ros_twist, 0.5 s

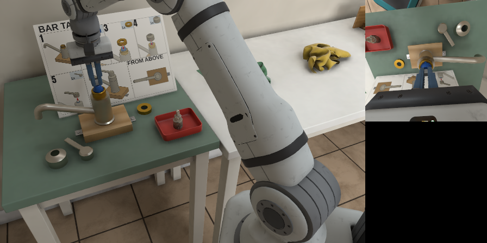R 588 -337 175, 0 0 -100, 81 58 0, 8. Base. Camera 162 355 687, 18 -74 -65, -97 -24 0

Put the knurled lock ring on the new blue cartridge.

twist: {linear: {x: -0.002, y: 0.000, z: -0.001}, angular: {x: 0.00, y: 0.00, z: 0.00}}
gripper: {position: 0.026}
cmd_vel: {linear: {x: 0.000, y: 0.000}, angular: {z: 0.000}}
